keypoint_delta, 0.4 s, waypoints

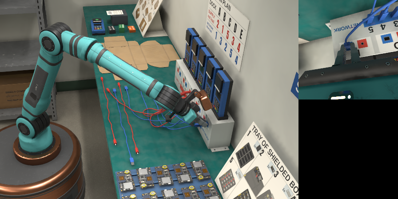R 264 985 1248, 73 67 16, -21 0 98, 14. Base. Camera 1098, 2 57 82, 100 -3 0

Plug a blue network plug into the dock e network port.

R499500499503500487496500517 B500500500
